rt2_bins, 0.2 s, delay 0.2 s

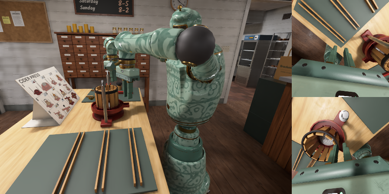R 504 -88 217, -1 0 -100, -61 -79 0, 16. L 417 242 227, 0 0 -100, 53 -85 0, 22. Base. Camera 417 831 442, -13 -93 -36, -99 13 2

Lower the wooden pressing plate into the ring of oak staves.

0 120 86 129 128 127 109 217 128 128 128 128 128 128 204 128 128 128
